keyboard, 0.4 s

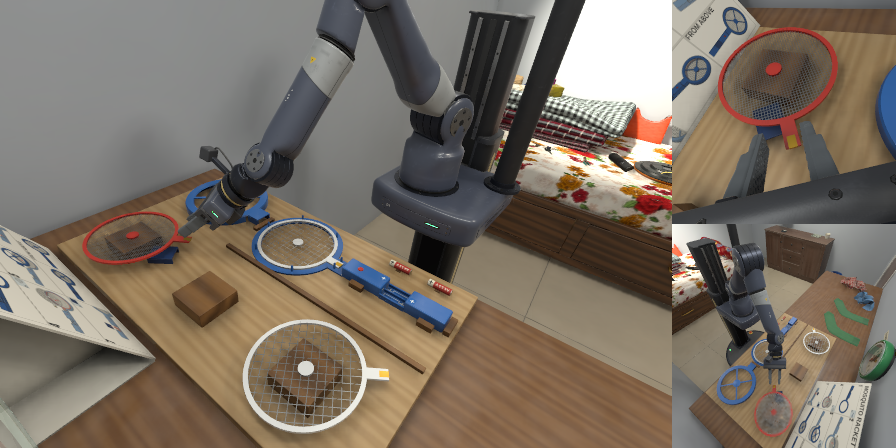R -270 436 597, -75 66 4, 7 1 100, 34. Camera 528, 4 57 82, 100 -6 0

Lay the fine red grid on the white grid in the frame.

> a17 f4 w1 q1
